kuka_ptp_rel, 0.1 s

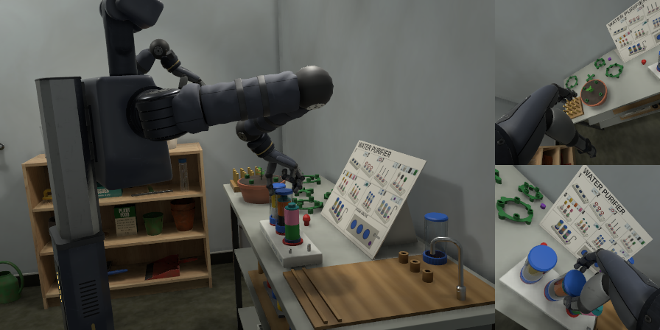R joints 100 32 -115 126 50 -83 116, 466 -107 166, 0 0 -100, 97 -25 0, 57, tips 16 11 124, 23 83 125, 5 83 125, -10 43 56, -22 42 51. L joints 93 89 -54 120 96 -90 23, 404 380 427, 0 0 -100, -98 18 0, 96, tips 15 12 123, 21 -106 124, 4 -106 125, -13 -107 122, -28 -104 102. Torso joints 712. Base. Camera -261 -1140 502, 50 85 -20, 86 -51 -5

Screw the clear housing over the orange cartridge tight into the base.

R: PTP_REL {A1 1.57, A2 3.09, A3 -2.00, A4 0.03, A5 -0.96, A6 9.29, A7 -10.93}
R: GRIP(58.8)
R: SET_middle({middle_x 1.0, middle_y 1.0, middle_z 0.0})
R: SET_ring({ring_x 0.0, ring_y -0.1, ring_z 1.2})
R: SET_little({little_x 0.0, little_y -0.1, little_z 1.1})
L: PTP_REL {A1 -0.09, A2 0.17, A3 -0.08, A4 -0.15, A5 0.05, A6 0.18, A7 -0.27}
